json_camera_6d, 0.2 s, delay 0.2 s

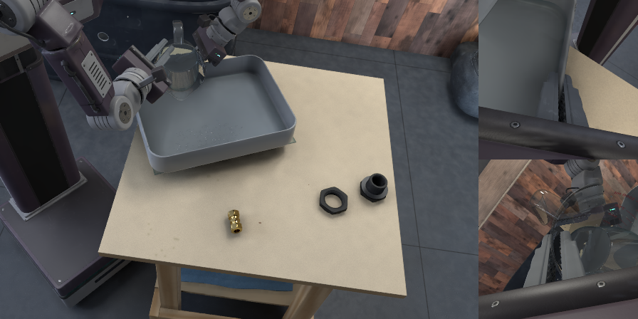R -169 -253 1050, 28 -64 72, 70 65 31, 9. L -163 -236 1287, -69 60 40, -33 -75 57, 4. Camera 978, 10 -57 -81
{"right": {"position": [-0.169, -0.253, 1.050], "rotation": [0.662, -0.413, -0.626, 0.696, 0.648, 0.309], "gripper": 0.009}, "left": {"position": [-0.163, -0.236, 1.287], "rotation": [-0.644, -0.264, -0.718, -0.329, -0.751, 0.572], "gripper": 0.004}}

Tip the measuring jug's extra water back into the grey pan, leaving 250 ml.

{"right": {"position": [-0.169, -0.255, 1.050], "rotation": [0.652, -0.426, -0.627, 0.705, 0.646, 0.294], "gripper": 0.000}, "left": {"position": [-0.164, -0.237, 1.285], "rotation": [-0.644, -0.280, -0.712, -0.330, -0.738, 0.589], "gripper": 0.000}}
